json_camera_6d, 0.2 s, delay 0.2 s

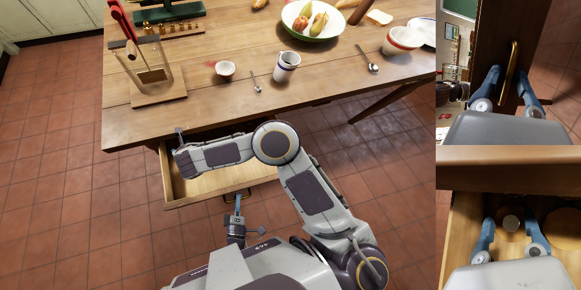R -150 12 599, -36 -22 91, 83 -51 20, 49. L 75 201 546, 12 -84 52, 5 53 85, 24. Base. Camera 625, 0 -36 -93
{"right": {"position": [-0.150, 0.012, 0.599], "rotation": [-0.422, -0.829, -0.368, 0.833, -0.514, 0.203], "gripper": 0.049}, "left": {"position": [0.075, 0.201, 0.546], "rotation": [0.991, 0.075, -0.106, 0.050, 0.530, 0.846], "gripper": 0.024}, "base": [0.000, 0.000, 0.000]}

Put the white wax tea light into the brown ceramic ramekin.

{"right": {"position": [-0.151, 0.012, 0.601], "rotation": [-0.417, -0.829, -0.372, 0.836, -0.510, 0.200], "gripper": 0.049}, "left": {"position": [0.075, 0.201, 0.546], "rotation": [0.991, 0.076, -0.107, 0.050, 0.530, 0.847], "gripper": 0.024}, "base": [0.000, 0.000, 0.000]}
